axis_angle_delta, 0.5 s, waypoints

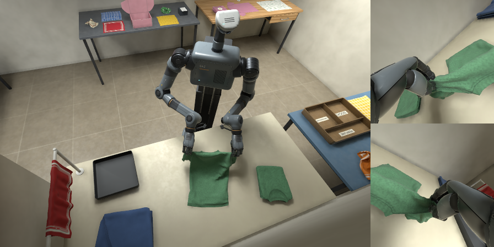R 511 -57 168, 20 0 -98, 98 1 20, 0, tips 18 46 120, 25 61 125, 6 60 124, -13 55 121. L 463 228 170, 19 5 -98, -93 -32 -20, 0, tips 16 -45 120, 25 -60 125, 6 -59 125, -13 -53 121. Base. Camera 1076 -12 1252, -58 -9 -81, -20 98 4

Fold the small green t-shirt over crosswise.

right position: 4.2 0.7 5.6; rotation: 0.05 -0.95 0.31 6.1; thumb: 0.5 2.7 -1.6; index: -0.2 -2.3 -1.0; middle: 0.0 -1.1 -0.6; ring: 0.0 0.0 0.0
left position: 4.1 0.8 5.6; rotation: 0.32 -0.89 -0.32 5.9; thumb: 0.6 -2.9 -1.6; index: -0.2 2.4 -1.1; middle: 0.0 1.1 -0.5; ring: 0.0 0.0 0.0
base: 0.0 0.0 0.0
